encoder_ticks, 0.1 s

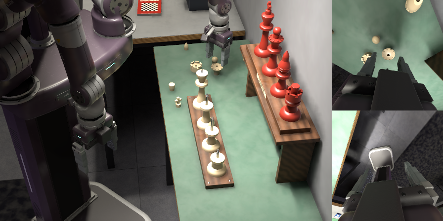R joints -8 15 25 129 0 12 8, 315 -151 202, 0 0 -100, 0 -100 0, 94. L joints 68 37 49 74 0 21 14, 204 547 70, 0 0 -100, 99 -12 0, 62. Torso joints 807. Base. Camera 1049 -726 1163, -49 57 -66, 77 64 -2
1957,2215,2332,3512,2052,2181,2136,94,2823,2465,2604,2888,2053,2282,2212,62,807,0,0,2048

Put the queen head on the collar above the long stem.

1955,2215,2331,3512,2049,2182,2139,94,2824,2465,2605,2888,2050,2276,2215,62,807,0,0,2048
